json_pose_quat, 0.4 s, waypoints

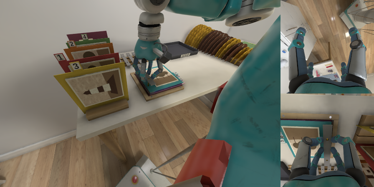R 323 -282 41, 0 -1 -100, 91 41 -1, 28, tips 0 -21 123, 22 0 123, 0 21 123, -21 0 123. L 344 467 347, 0 1 -100, 0 -100 -1, 126, tips 0 73 123, 73 0 123, 0 -73 123, -73 0 123. Base. Head -45 46. Camera 133 -57 247, 49 -49 -72, -71 -71 0
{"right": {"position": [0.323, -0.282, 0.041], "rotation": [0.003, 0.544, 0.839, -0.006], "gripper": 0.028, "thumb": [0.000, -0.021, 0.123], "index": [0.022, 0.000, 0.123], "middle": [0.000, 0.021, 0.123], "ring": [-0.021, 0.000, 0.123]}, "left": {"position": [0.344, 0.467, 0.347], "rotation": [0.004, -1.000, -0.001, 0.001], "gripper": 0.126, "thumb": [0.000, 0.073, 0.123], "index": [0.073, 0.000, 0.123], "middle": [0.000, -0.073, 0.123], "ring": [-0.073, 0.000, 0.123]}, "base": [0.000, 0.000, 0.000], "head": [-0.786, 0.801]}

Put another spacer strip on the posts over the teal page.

{"right": {"position": [0.323, -0.283, 0.037], "gripper": 0.013, "thumb": [0.000, -0.018, 0.122], "index": [0.017, 0.000, 0.121], "middle": [0.000, 0.015, 0.121], "ring": [-0.017, 0.000, 0.121]}, "head": [-0.784, 0.801]}
